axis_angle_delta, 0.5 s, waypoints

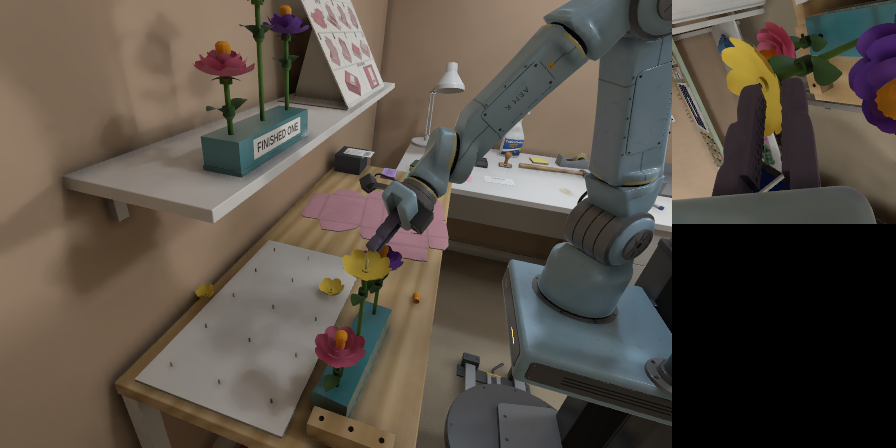R 467 275 225, 42 63 -66, -7 -70 -71, 12. Base. Camera 390 753 535, 25 -83 -50, -95 -32 6

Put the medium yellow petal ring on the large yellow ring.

position: -0.9 -1.7 1.1
